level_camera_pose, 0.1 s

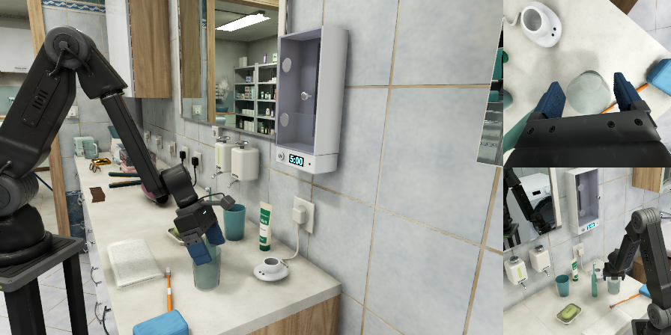R -92 357 669, 41 91 -10, -24 0 -97, 80. Camera 453, 0 23 97, 100 -2 0
R477589417541591490476500403080

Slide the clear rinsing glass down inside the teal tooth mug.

R477589417541591490476500403040
